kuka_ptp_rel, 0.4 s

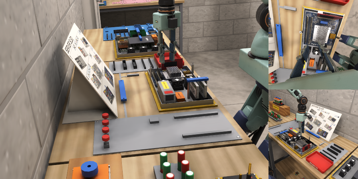R joints 18 13 -1 122 0 45 48, 400 -124 121, 1 -1 -100, -91 -41 -1, 38. Torso joints 369. Base. Camera 633 1080 511, -7 -92 -40, -99 10 -6

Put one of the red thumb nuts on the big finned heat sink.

PTP_REL {A1 -4.24, A2 3.70, A3 9.72, A4 -8.41, A5 -3.46, A6 5.09, A7 -25.67}
GRIP(37.0)
